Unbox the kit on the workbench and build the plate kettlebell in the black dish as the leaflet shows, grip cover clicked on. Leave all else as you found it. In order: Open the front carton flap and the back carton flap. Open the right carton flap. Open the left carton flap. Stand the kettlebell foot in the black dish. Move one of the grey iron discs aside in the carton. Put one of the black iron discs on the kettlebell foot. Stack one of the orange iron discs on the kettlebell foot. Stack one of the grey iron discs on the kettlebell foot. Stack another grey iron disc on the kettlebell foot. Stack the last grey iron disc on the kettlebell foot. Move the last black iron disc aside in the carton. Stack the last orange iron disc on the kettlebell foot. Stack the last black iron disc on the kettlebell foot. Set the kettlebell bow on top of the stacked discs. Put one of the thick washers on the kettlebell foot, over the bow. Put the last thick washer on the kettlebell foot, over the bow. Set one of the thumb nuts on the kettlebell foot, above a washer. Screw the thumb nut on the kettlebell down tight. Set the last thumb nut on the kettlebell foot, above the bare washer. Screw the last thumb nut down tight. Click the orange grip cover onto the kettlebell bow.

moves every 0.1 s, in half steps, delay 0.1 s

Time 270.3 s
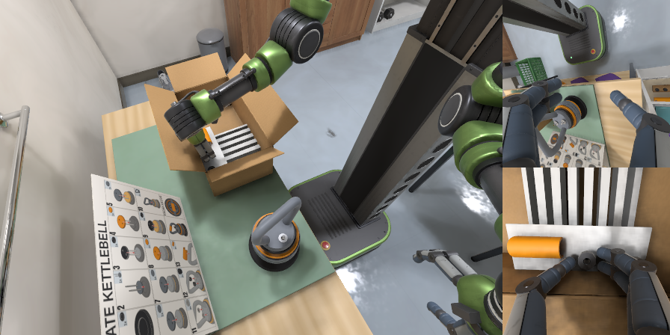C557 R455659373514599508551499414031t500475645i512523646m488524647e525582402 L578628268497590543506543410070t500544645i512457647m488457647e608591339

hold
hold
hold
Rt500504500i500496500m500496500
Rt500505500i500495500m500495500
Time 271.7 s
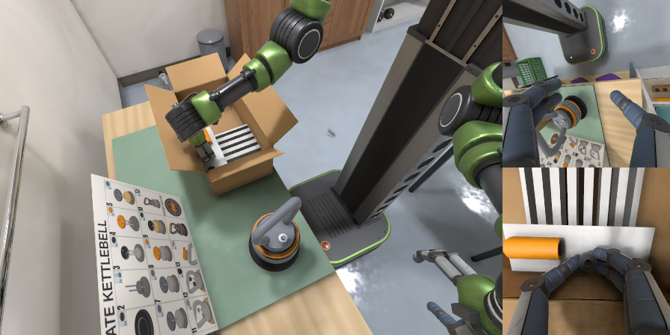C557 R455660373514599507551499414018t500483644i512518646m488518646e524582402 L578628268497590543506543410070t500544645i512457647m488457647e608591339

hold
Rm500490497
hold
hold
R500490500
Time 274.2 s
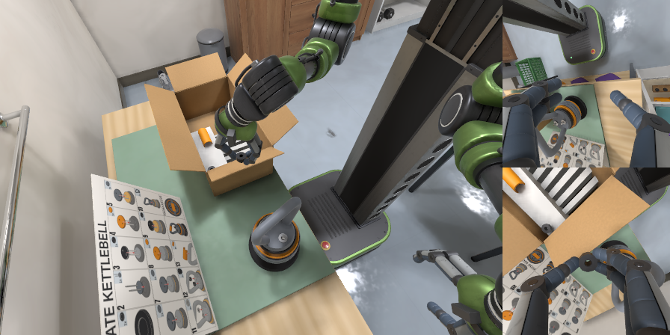C557 R489622339499600503599502484018t500483644i512518646m488518646e548589407 L578628268497590543506543410070t500544645i512457647m488457647e608591339

R569490390508452503500
R571492390508452501500t500510497i500489497m500489496
R571494390508452501500
R571498392508452501500
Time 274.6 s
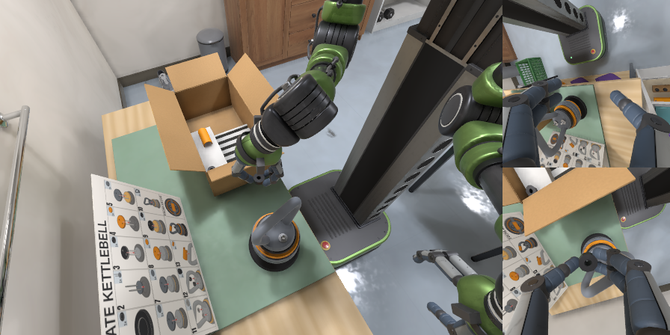C557 R500621321496600507599503512018t500483644i512517646m488518646e549587398 L578628268497590543506543410070t500544645i512457647m488457647e608591339

R571502394506452503500
R572516399506452503500
R571534407506454503500
R559558427506460501500
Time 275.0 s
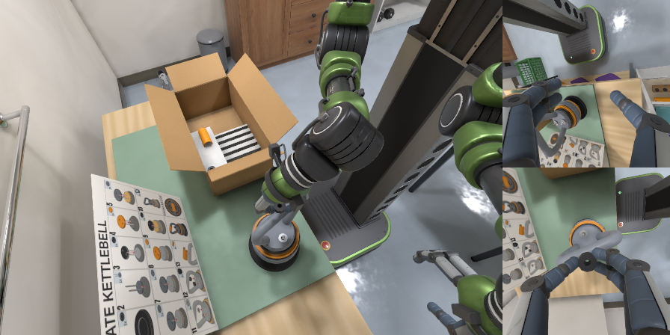C557 R511622304492599510592503538018t500482645i512517646m488517646e550583388 L578628268497590543506543410070t500544645i512457647m488457647e608591339

R541578454504470500500
R518590482
R504592500
R495590512498498500500
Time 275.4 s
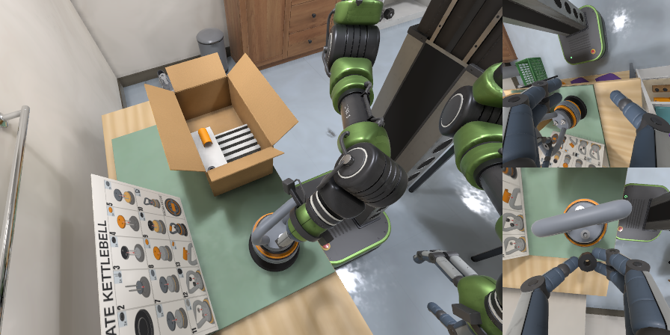C557 R519633293489599512583502555018t500482645i512517646m488517646e552580382 L578628268497590543506543410070t500544645i512457647m488457647e608591339

R493582513
R495556512
hold
R500508504
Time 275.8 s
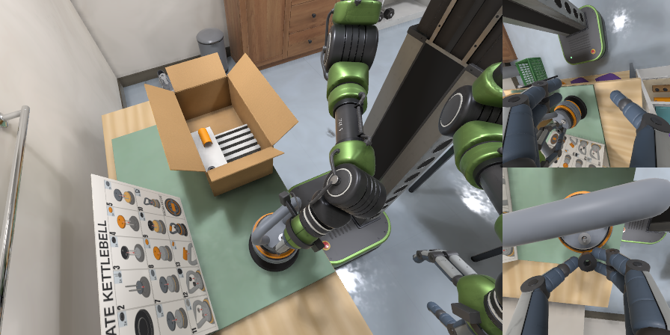C557 R518647295490599512583502556018t500482645i512517646m488517646e552581383 L578628268497590543506543410070t500544645i512457647m488457647e608591339

hold
hold
hold
R491500513
R482500524
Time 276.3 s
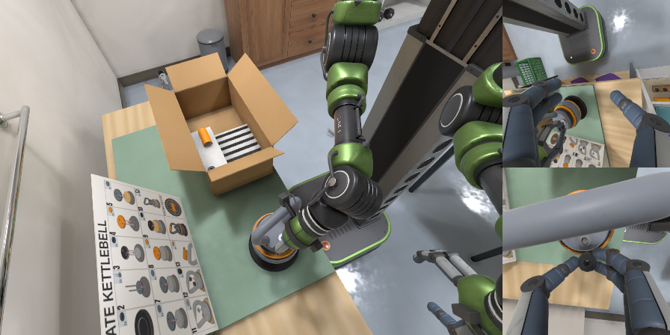C557 R518648295490599512583502556018t500482645i512517646m488517646e552581383 L578628268497590543506543410070t500544645i512457647m488457647e608591339

R477504534
R477506534
R484512525
R491514513
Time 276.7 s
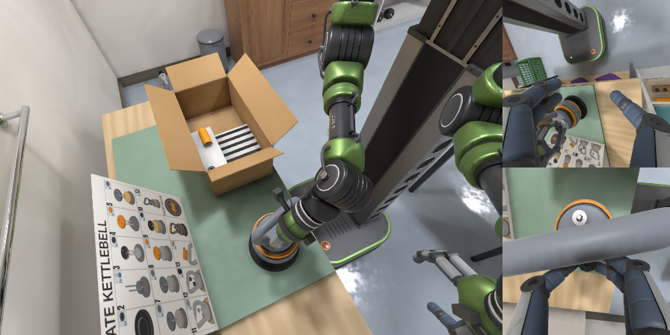C557 R514649299490599512583502556018t500482645i512517646m488517646e551583387 L578628268497590543506543410070t500544645i512457647m488457647e608591339

R497516506
R500514502
R500510502
hold
